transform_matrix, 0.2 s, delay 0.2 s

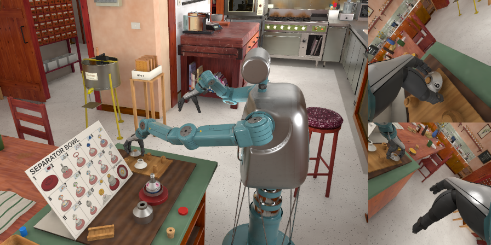R 486 -220 1011, 0 0 -100, 100 0 0, 96, tips 15 -12 123, 21 106 124, 4 106 125. L 719 48 845, 0 0 -100, -98 18 0, 73, tips 15 -3 125, 21 -91 126, 4 -91 126. Base. Camera 54 1303 1697, 26 -86 -44, -96 -29 -1
right matrix: 0.000 1.000 0.000 0.486 1.000 0.000 0.000 -0.220 0.000 0.000 -1.000 1.011; gripper: 0.096; thumb: 0.015 -0.012 0.123; index: 0.021 0.106 0.124; middle: 0.004 0.106 0.125
left matrix: -0.179 -0.984 0.003 0.719 -0.984 0.179 0.001 0.048 -0.002 -0.002 -1.000 0.845; gripper: 0.073; thumb: 0.015 -0.003 0.125; index: 0.021 -0.091 0.126; middle: 0.004 -0.091 0.126
base: 0.000 0.000 0.000

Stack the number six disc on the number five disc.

right matrix: 0.000 1.000 0.000 0.486 1.000 0.000 0.000 -0.219 0.000 0.000 -1.000 1.011
left matrix: -0.179 -0.984 0.003 0.719 -0.984 0.179 0.000 0.048 -0.001 -0.003 -1.000 0.846; gripper: 0.065; thumb: 0.015 -0.007 0.125; index: 0.021 -0.087 0.126; middle: 0.004 -0.086 0.126
